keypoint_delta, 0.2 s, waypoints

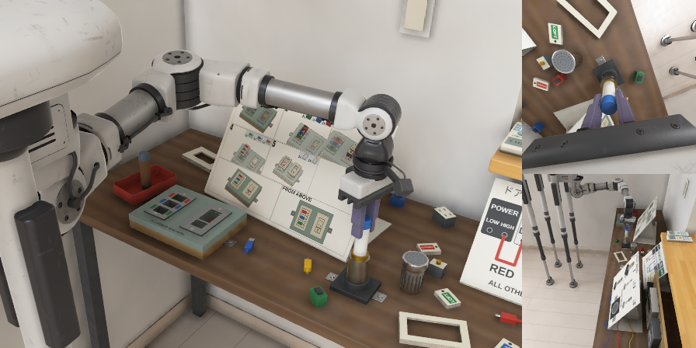R 203 616 897, -1 100 0, -75 0 -66, 24. Base. Camera 1459, 1 49 87, 100 -2 0

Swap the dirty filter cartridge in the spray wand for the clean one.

R501536500515499512483499485 B500500500
